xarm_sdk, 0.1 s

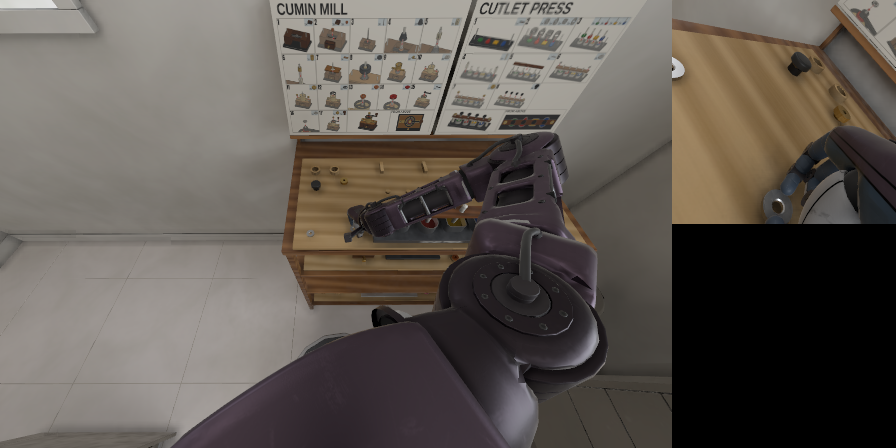R 400 -268 13, 0 0 -100, 99 -17 0, 11, tips 14 21 91, 15 53 92, 5 37 55, -8 34 50, -18 33 45. Base. Head -30 57. Camera 111 -38 609, 47 -27 -84, -50 -87 0
arm.set_servo_cartesian([400.4, -268.3, 13.3, 180.0, -0.2, 80.3])
arm.set_gripper_position(111)
arm.move_thumb(14.1, 21.5, 90.9)
arm.move_index(15.2, 52.5, 92.2)
arm.move_middle(5.5, 36.7, 55.3)
arm.move_ring(-8.0, 33.6, 50.1)
arm.move_little(-17.8, 33.5, 45.2)
base.move(0.0, 0.0, 0.0)
head.move(-29.8, 57.3)

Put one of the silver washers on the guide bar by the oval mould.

arm.set_servo_cartesian([400.5, -271.6, 44.2, 179.9, -0.1, 80.3])
arm.set_gripper_position(0)
arm.move_thumb(13.9, 22.9, 89.2)
arm.move_index(15.9, 46.9, 89.7)
arm.move_middle(5.4, 36.7, 55.2)
arm.move_ring(-8.1, 33.7, 49.9)
arm.move_little(-17.5, 33.4, 45.0)
base.move(0.1, 0.0, 0.0)
